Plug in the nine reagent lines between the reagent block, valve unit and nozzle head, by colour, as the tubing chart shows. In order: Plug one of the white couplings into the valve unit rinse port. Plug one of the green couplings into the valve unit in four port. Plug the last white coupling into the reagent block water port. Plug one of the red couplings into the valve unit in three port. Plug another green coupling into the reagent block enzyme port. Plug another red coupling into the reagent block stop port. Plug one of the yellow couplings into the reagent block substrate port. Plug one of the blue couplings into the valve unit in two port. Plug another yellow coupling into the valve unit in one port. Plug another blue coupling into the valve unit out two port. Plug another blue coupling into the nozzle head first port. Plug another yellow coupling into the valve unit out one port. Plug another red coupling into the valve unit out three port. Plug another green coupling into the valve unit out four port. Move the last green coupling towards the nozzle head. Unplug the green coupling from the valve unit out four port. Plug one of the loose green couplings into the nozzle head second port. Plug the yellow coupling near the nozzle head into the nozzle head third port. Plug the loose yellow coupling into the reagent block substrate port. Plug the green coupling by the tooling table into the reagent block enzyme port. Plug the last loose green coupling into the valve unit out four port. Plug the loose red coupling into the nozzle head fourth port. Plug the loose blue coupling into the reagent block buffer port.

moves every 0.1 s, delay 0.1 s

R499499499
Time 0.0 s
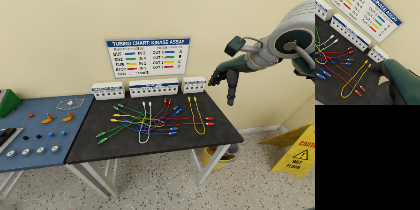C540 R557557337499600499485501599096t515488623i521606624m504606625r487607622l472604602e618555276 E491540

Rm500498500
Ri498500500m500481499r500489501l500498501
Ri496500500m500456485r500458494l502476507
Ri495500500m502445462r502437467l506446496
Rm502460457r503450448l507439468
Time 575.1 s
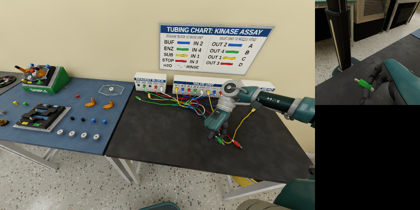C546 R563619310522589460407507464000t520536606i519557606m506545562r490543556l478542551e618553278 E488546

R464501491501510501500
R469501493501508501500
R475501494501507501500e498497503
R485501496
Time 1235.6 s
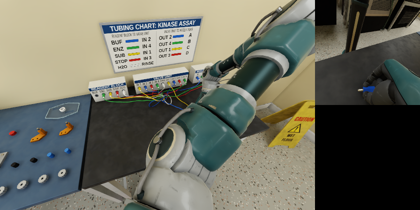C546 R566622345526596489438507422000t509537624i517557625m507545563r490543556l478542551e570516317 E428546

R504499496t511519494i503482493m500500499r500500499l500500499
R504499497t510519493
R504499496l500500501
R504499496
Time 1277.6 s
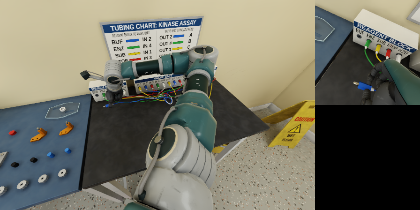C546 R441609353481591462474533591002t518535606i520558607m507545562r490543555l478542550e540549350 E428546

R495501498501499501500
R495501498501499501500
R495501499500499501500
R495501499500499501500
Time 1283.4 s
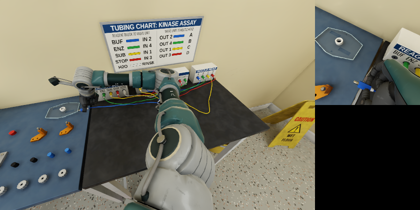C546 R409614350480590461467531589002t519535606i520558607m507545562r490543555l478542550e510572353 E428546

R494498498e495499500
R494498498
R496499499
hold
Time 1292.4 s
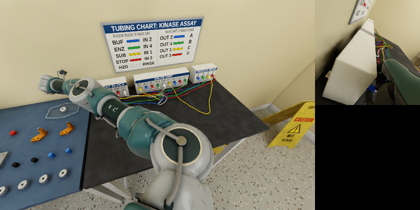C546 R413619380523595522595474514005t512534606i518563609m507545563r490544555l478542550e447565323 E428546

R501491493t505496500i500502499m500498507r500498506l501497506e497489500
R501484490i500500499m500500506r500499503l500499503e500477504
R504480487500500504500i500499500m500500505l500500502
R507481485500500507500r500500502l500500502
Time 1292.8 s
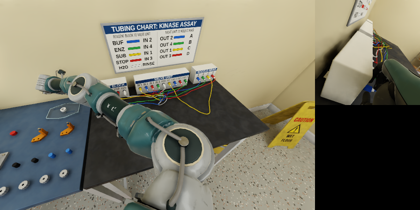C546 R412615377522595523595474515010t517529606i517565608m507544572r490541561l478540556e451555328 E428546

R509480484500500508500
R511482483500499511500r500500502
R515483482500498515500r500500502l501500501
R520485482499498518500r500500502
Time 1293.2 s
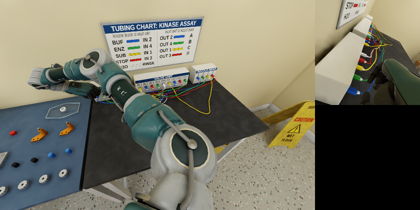C546 R415608371508597524598488516010t517529606i517565608m507543574r490541563l478540558e467543340 E428546

R522485482499498520500
R524485481500498521500r500499501l500499501
R531483474502498521500r500499501e564496520
R538481467502498521500e568501516
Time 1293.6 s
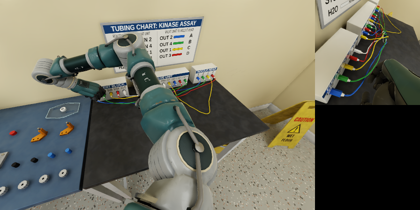C546 R424602363479595524597517519010t517529606i517565608m507543574r490541565l479539559e492539350 E428546

R543483463504497517500
R544487463506498510500
R536492469506498502500
R525496477505499497500
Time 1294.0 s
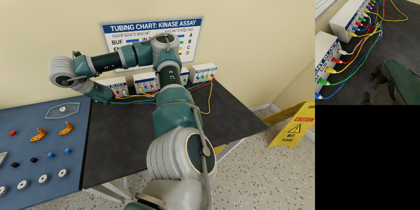C546 R440595349459586529590535525010t517529606i517565608m507543574r490540566l478539559e511542354 E428546

R514498487503500496500
hold
hold
R501500499
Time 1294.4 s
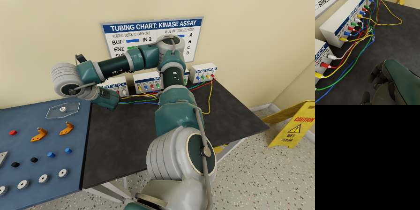C546 R446594345462587532591531526010t517529606i517565608m507543574r490540566l478539559e512542354 E428546

hold
hold
hold
hold
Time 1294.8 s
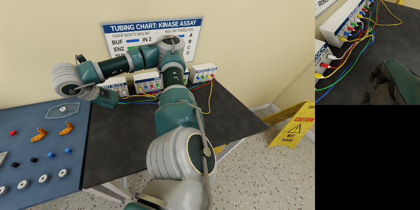C546 R446595345462587532592530526010t517529606i517565608m507543574r490540566l478539559e512542354 E428546

hold
hold
hold
hold
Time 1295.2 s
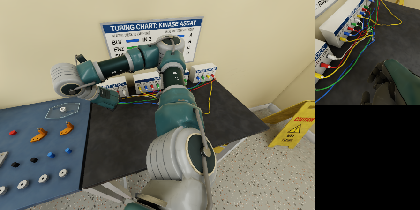C546 R446595345462587532592530526010t517529606i517565608m507543574r490540566l478539559e512542354 E428546

done
